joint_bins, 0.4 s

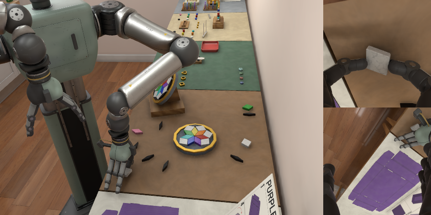R joints 135 29 -110 127 -69 33 97, 398 -105 327, 0 0 -100, 0 100 0, 126, tips 0 -75 145, 23 74 147, 0 74 147, -23 74 147. L joints 81 25 -108 112 -69 -18 123, 409 68 19, 4 -6 -100, -60 79 -7, 27, tips 0 24 128, 23 -95 136, 0 -21 130, -23 -96 135. Torso joints 813. Base. Camera 1191 -153 851, -73 37 -57, 50 86 -8

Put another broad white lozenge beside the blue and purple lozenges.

129 128 129 127 127 130 127 255 128 128 128 128 128 128 128 128 128 128 128 128 151 167 126 152 124 146 94 24 128 128 128 128 133 131 128 128 128 128 133 131 125 128 128 128
